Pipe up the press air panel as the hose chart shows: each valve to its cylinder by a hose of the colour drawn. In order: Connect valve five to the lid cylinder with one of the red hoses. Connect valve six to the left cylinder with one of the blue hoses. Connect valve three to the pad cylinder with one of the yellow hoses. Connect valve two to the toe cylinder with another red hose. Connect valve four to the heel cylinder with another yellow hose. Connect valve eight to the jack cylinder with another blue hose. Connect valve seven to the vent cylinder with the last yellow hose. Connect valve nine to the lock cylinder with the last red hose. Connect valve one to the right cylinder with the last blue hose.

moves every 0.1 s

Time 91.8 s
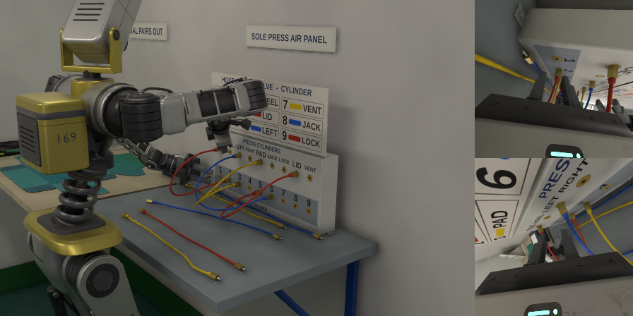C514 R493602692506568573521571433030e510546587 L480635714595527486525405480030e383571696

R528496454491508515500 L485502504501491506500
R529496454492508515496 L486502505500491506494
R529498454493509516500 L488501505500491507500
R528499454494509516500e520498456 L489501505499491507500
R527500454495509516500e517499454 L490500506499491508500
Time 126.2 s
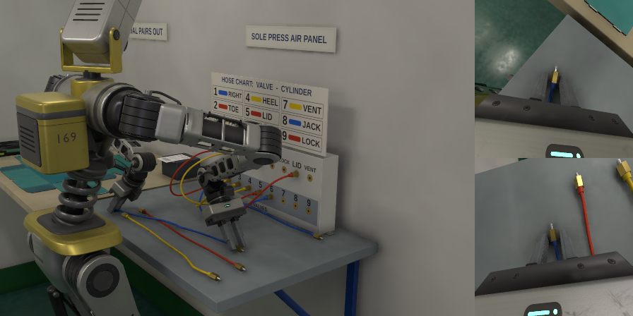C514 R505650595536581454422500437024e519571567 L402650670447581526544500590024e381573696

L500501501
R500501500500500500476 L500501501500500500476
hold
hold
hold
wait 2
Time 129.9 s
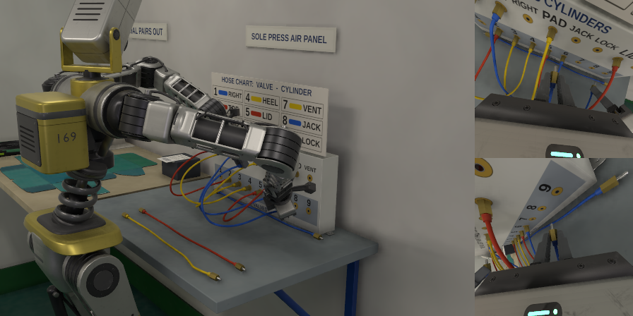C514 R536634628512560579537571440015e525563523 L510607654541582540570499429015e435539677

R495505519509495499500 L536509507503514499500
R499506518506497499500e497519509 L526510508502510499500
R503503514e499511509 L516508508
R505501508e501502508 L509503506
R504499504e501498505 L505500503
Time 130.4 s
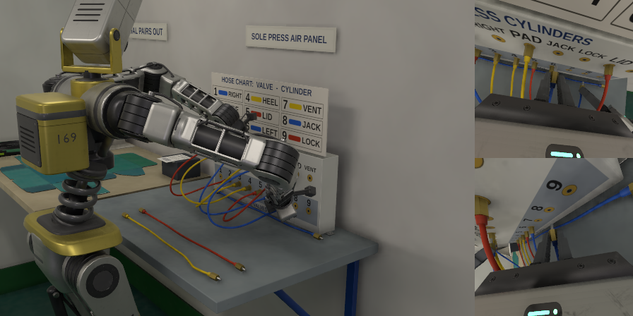C514 R537636636510554583540574447015e524571527 L521611657547581536561500421015e438543674

R502500502e500500502 L502500501
Re500501501
R500500500
hold
hold
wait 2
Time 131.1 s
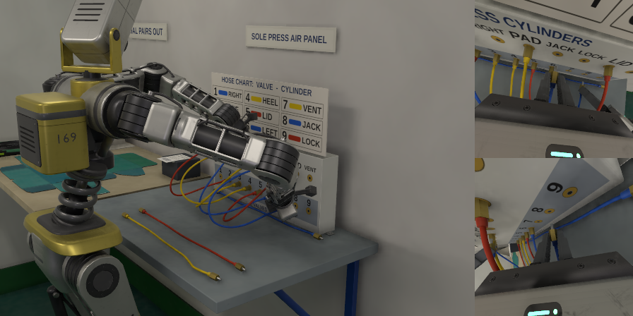C514 R537636636510554583540574447015e524571527 L521611658547581536561500421015e438543674

R505500503500499500500 L504499505500501501500
R510500506500498500500 L508499509500502501500
R512500508 L510499509
R510500507 L508500507
R508499505 L507500505
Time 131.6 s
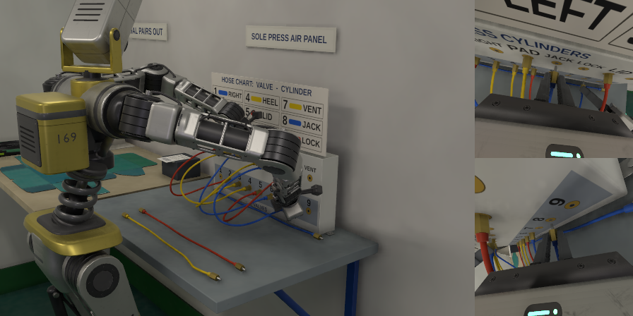C514 R542636639509554584541574448015e526566533 L525610661546581536560501420015e439544674

R506499505 L506500505
R506500505 L507500505
R506500505 L507500505
R506500504 L506500505
hold
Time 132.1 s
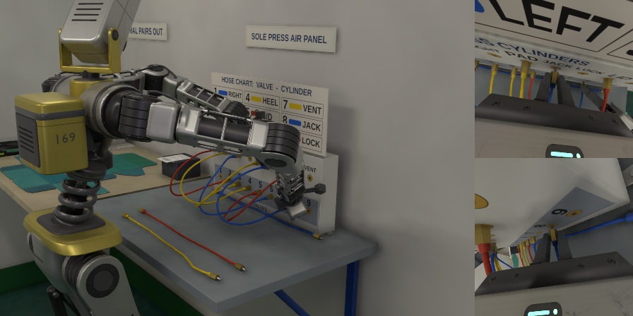C514 R544636640508555583541574447015e527564537 L527610662546582535560501420015e440545672

L505500505
hold
R504500503 L505500505
R508499505501501499500 L508500508501501498500
R513498507502502499500 L511500512501501496500
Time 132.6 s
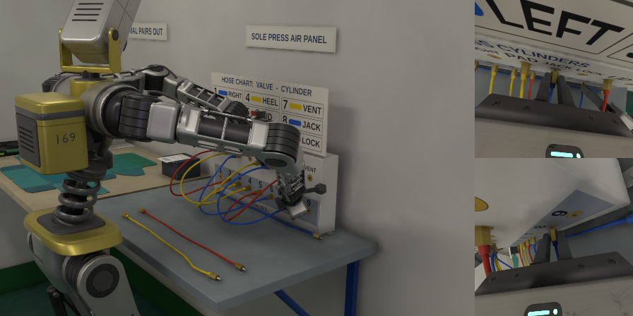C514 R544636640508554584542574448015e527564538 L527610663546582535560501420015e440545672

R516498509504503501500 L514500515499500494500
R519498510506504501500 L516500517499499493500
R519498510501504497500 L516500517504499497500
R517497508495503493500 L515500517509500501500
R516497507500503497500 L512500515504499498500
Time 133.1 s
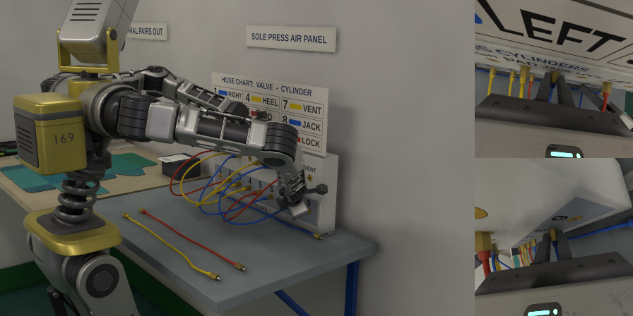C514 R545636641509555583542574447015e527563540 L528611664546581535559501419015e440546671

R515497507507503502500 L511499513497499492500
R507498503504501502500 L505500507498500495500
R500499499498500498500 L500500501503500501500
R498499498497500497500 L499500500504500503500
L499500500
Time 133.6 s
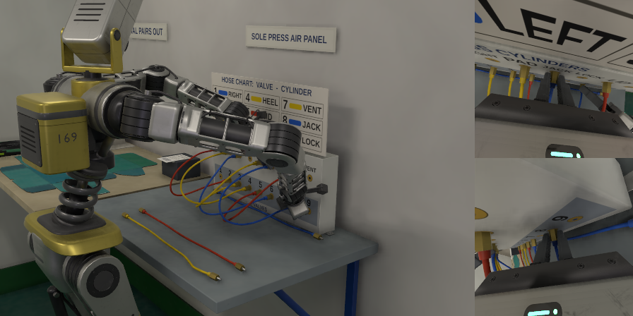C514 R545636641508554584541575448015e527564538 L528611664547581535559500420015e440545673

hold
R499499499500500500500
hold
R498499498500500500515 L499500500500500500515
hold
hold
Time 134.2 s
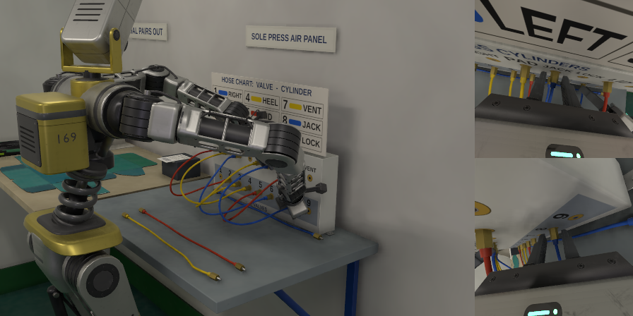C514 R545635641509554584541574447030e527564537 L528611663547581535559500420030e439545673

R501501500
R501500499 L500498499
R502493491 L497488497
R504486482499500500500 L493478495500499500500
R503484477496502500500 L483479493500494500500
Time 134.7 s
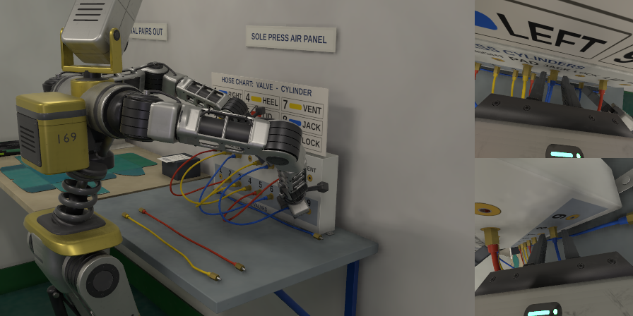C514 R546633637509555583541574447030e527561534 L527606662547581535560500420030e438542673

R498488475491504500500 L473486492500488500500
R494494476487506500500 L465496492500484500500
R491498477486508500500e499487487 L461503493500482501500
R488502477485509500500 L459509495500481501500
R486504476485510500500 L459511495500481500500
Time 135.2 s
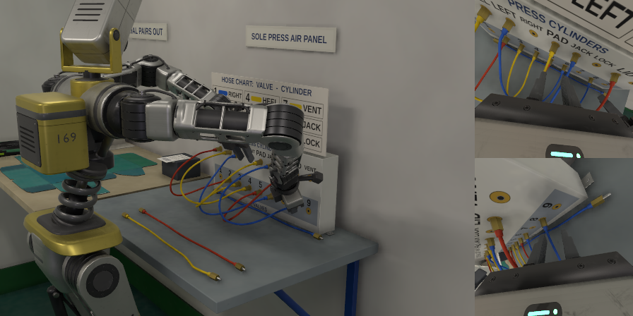C514 R542630624518571568533560428030e527552526 L509604659535581547580500440030e435538676

R484503477486511500500 L459513495499482500500
R483504476486513501494 L459514496499482501494
R483505475487513500500 L460514496500483501500
R482505474488514500500 L460515496500483500500
R480505473488514500500 L460515497499484500500
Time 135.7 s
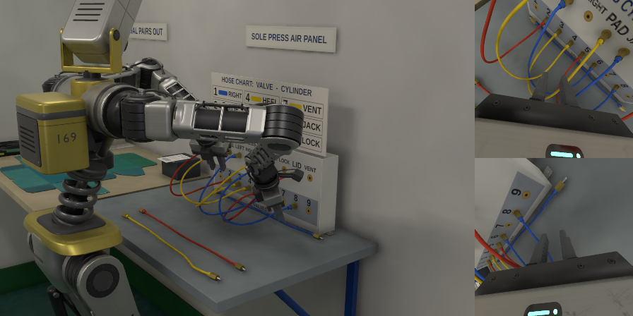C514 R533632611530585543514541410024e526552524 L487611657519581555595500468024e434541678

R479505473488515500500 L461514497499484500500
R478506473489515500500e502499511 L461515497500484500500
R477506472490515499500 L461515497500484501500
R477504470490515499500 L461514497500483501500
R476505469490516499500 L461514497500483500500e495509505
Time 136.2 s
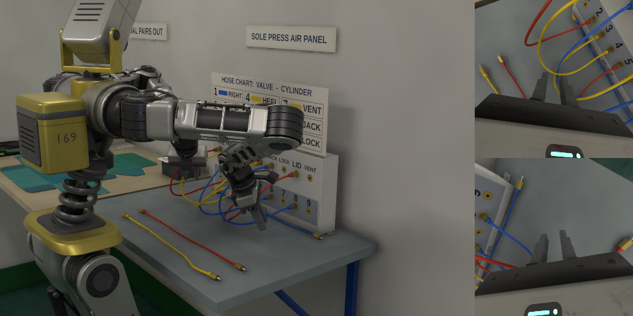C514 R520634597539591516488523403024e527553529 L466619656502582558600500497024e431547681

R475504468490516498500 L460515497500484500500e497503502
R474504468490516498500 L460515498500483500500e497502502
R473503466491516498500 L459514498500482500500e494507505
R473503465492516497500 L459514497500482500500
R472504464492516496500 L460515497500482500500
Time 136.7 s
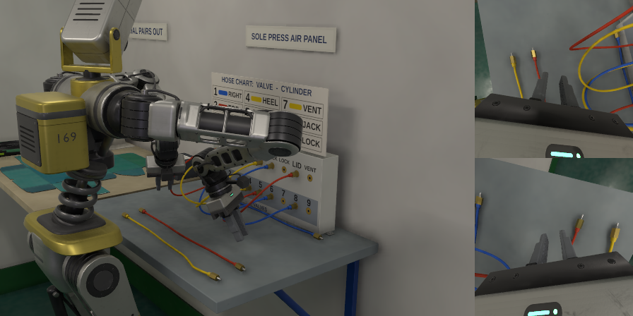C514 R506636579543590489461508408024e527558536 L444627655484582556596499528024e428550684

R472503465492516496500 L460515498500482501500
R473503466493515496500 L461515498500482501500
R475503466493515496500 L463515498500482501500
R477505468494514496500 L466516497500482501500
R480506471495512496500 L470517498501482501500
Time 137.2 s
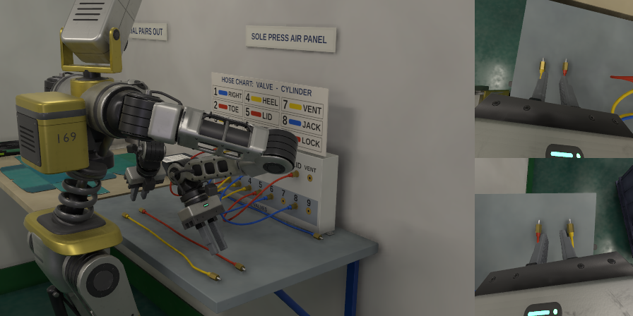C514 R492638561543584466437501422024e525569541 L424635654466581547581500558024e420559689

R486509480497509497500 L479517499501486500500
R492510488498507498500 L489516500500491500500
R497508495 L495511501499495500500
L499504501500498500500
hold
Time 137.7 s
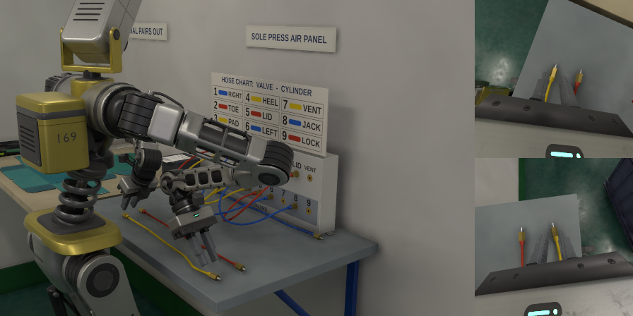C514 R488642555542581459430501429024e523575542 L418641654459581542571500570024e415564690

hold
R503510497499499501500 L498506502500503500500
R505519494499498501500 L495513505500506500500
R505521494 L493517506500507500500
R503516496500499500500 L494516505500505500500
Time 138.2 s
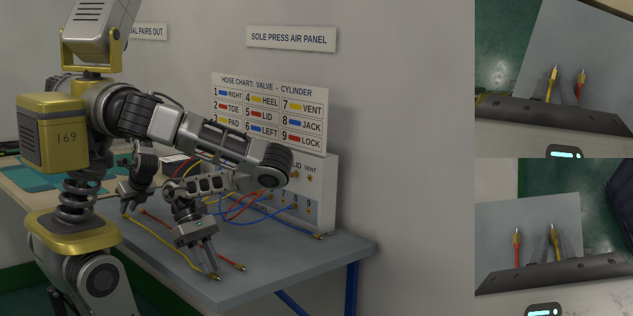C514 R489648553542581459431499428024e523577540 L416646655462581545576500565024e415566690

R502509498 L496514504500503500500
L497511503
hold
hold
R501501500500500500476 L500501501500500500476
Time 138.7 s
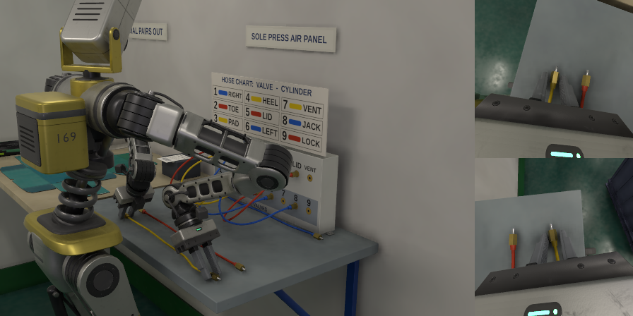C514 R490650553542581459431499427024e523577540 L415650657463581546578500563024e414568689

hold
hold
hold
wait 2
R500495500500499500500e503495502 L501490500
R500489500500498500500 L503478500500502500500
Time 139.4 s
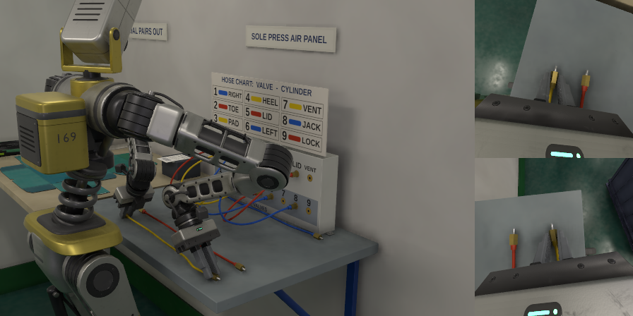C514 R490649553543581460432500427015e523577540 L415649657463581546578500563015e414568690

R501483502499497500500 L509466501500506500500
R503480503499496500500 L516459501501509501500
R507480506499493500500 L527456500501513500500
R511482510499492500500 L535457499501516500500e522465491
R515484513500491500500 L540460499502518500500e526457487
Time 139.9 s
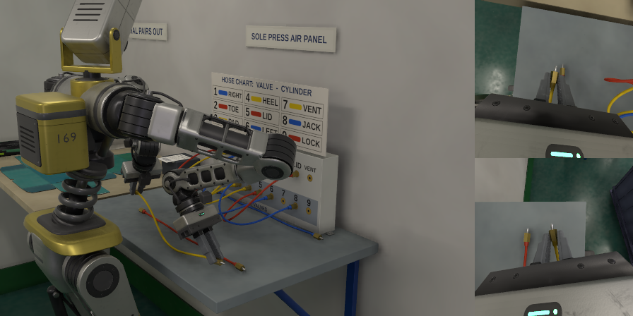C514 R493640555547580463439498421015e525570541 L426628657473580553588499547015e420553689

R518485515501490500500 L544465498502519499500e525459483
R520487517501489500500 L546470498502519498500
R521488519501489500500 L547474497501519498500
R522488521501489500500 L548478497501520497500
R523487522502488500500 L548481497501520497500
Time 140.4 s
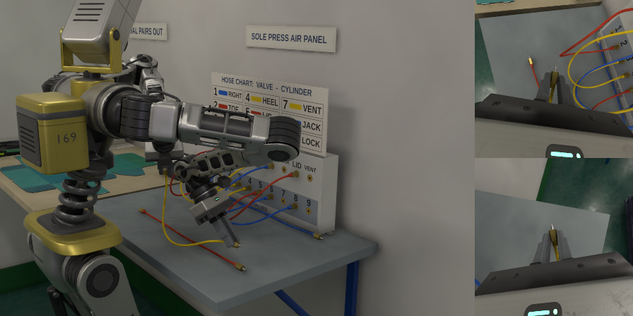C514 R504633565553581474456500410015e527560539 L450612655495579561599496513015e429537682

R524487523502488500500 L548483497501520497500
R525487524502487500500 L549485496500519497500
R526487526502487501500 L549488495500520497500
R526487527502486501500 L549491495500520498500
R526486529502485500500 L550494494499520498500
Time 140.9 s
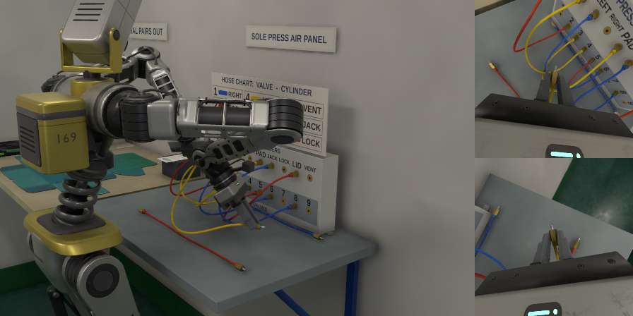C514 R517626578556582490478502402015e528549533 L476605652521578559597492477015e433531677

R526485530501484500500 L550496494499520498500e506503495
R526485532501483501500 L550500494499520499500e507508496
R526484534501482501500 L550504493499520499500
R525483535501481501500 L548509492499519500500
R523483535501480500500e498486498 L545514492500518501500
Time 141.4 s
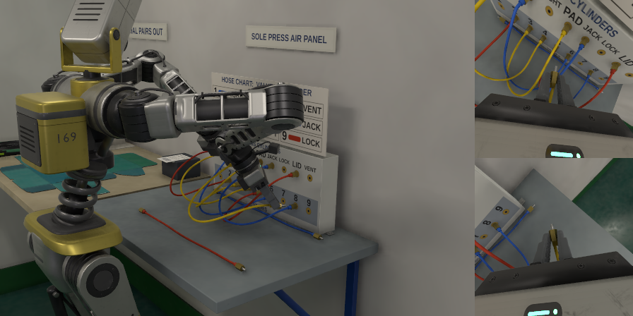C514 R531617595555583509510504401015e527541530 L503605648540579546583490445015e437534673

R521484535500480500500 L541520493500516501500
R518485535499480499500 L538524493500515502500
R515487535499480499500 L533530494501513503500
R513489534499481498500 L528535494502511504500
R511493532499482498500 L522541496502508504500
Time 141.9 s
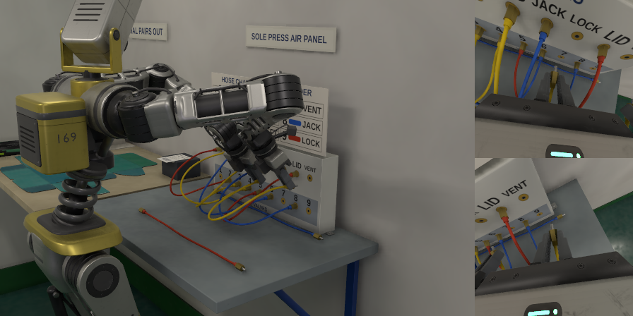C514 R541610613550582527545502411015e527536533 L522619645547580537566495425015e445545665

R509497528499484497500 L517544498502506504500
R508503522500489498500 L512540500502505502500
R508507515500493499500 L508532502501503501500
R508506509 L506519505
R507502506 L506507505
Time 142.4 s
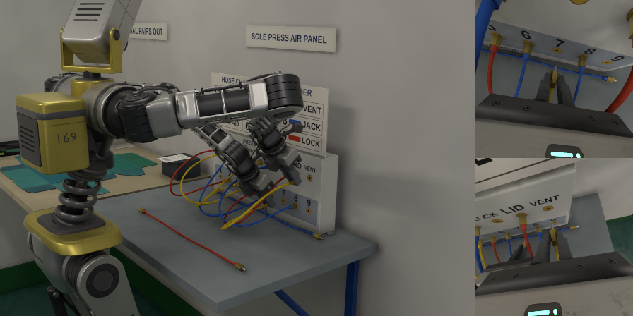C514 R546611624546581535560500420015e527537538 L529636645547581535560500420015e449557658

R504500504 L504501504
R502500502
R501500500500500500500
R500500500 L500500501
hold
hold
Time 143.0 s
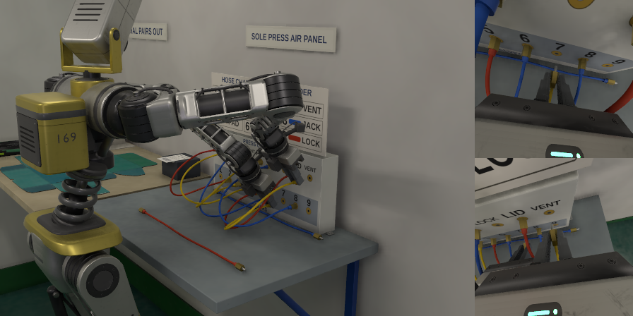C514 R547611625546581535561500420015e527537539 L530636646547581535560500420015e449558658

hold
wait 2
R504499503 L504500506500500501500
R508498506500499500500e499496505 L508500511
R509498507 L508500510
R507499506 L507500507
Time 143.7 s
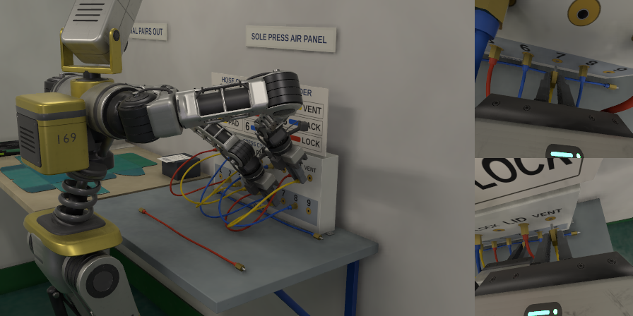C514 R550610627546581536561500421015e527536541 L533636649547581535560500420015e449559658

R505500504 L505500505
L503500503
R501500501 L502500502
L501500502499499501500
hold
